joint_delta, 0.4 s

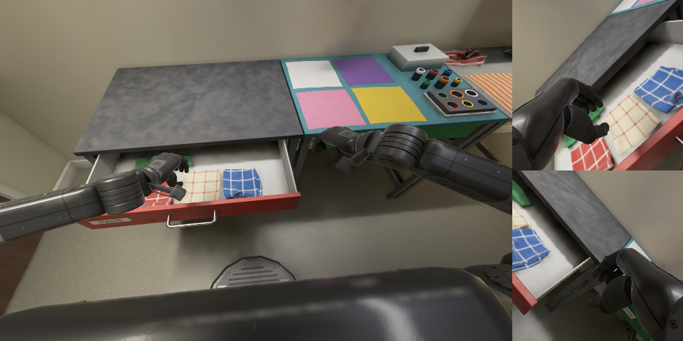R joints 35 73 -47 132 43 -52 41, 398 -238 954, 16 7 -98, 91 38 18, 30, tips 15 24 124, 21 69 125, 4 69 125, -12 69 122, -27 71 110. L joints 59 66 -88 133 14 -58 75, 394 191 905, 21 -5 -98, -95 23 -21, 29, tips 15 -24 124, 21 -68 125, 4 -69 125, -12 -69 122, -28 -71 109. Torso joints 333. Base. Head -5 56. Camera 60 -11 1412, 55 -5 -83, -9 -100 0

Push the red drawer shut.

R497507501505499504504501t500500500i500500500m500500500r499499499l500500500 L499501500507497495502501t500500500i500500500m500500500r500500500l500500500 B502501500 E501500
